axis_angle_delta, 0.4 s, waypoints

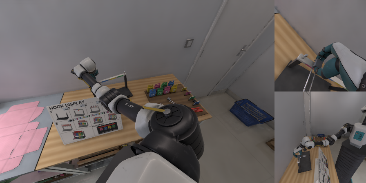R 690 -372 233, -3 -5 -100, 90 -43 0, 23, tips 15 28 124, 24 65 125, 6 65 126, -10 43 56, -22 42 51. Base. Head -56 46. Camera 39 -71 732, 39 -57 -72, -82 -57 0

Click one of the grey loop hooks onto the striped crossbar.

position: 0.0 0.0 -1.1; rotation: -0.94 0.23 -0.26 0.5; gripper: 0.7; thumb: 0.2 1.7 -0.6; index: -0.1 -0.8 -0.2; middle: -0.1 -0.9 -0.3; ring: 0.0 0.0 0.0; little: 0.1 -0.1 0.0
base: 0.0 0.0 0.0
head: 0.1 -0.1
